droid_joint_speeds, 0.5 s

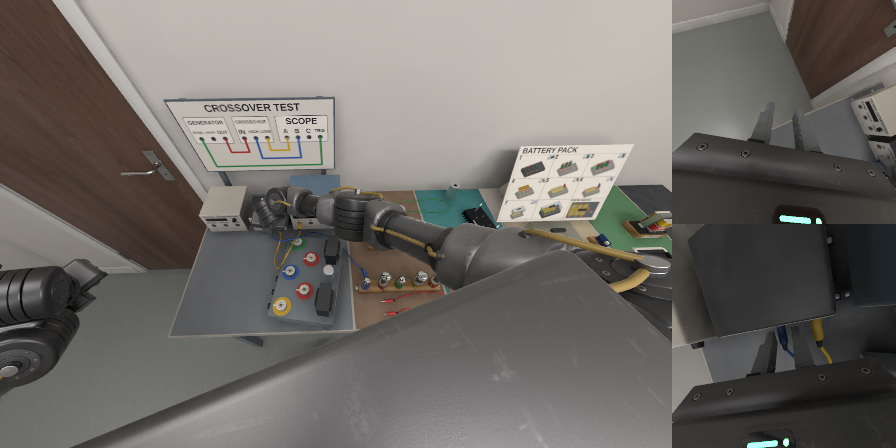R joints 57 -9 -75 35 -38 -35 126, 660 54 904, 42 17 -89, -29 -90 -31, 21. L joints 39 62 -66 138 60 -115 42, 453 427 1149, 47 38 -79, 62 -79 -1, 26. Torso joints 935. Base. Camera 119 -24 1620, 54 -20 -82, -34 -94 0

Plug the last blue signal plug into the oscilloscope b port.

[0.01, 0.23, 0.04, 0.58, -0.27, -0.19, 0.11, 0.76, 0.00, 0.00, 0.00, 0.01, -0.01, 0.00, 0.01, 0.76, 0.000, -0.001, 0.000, 0.000]
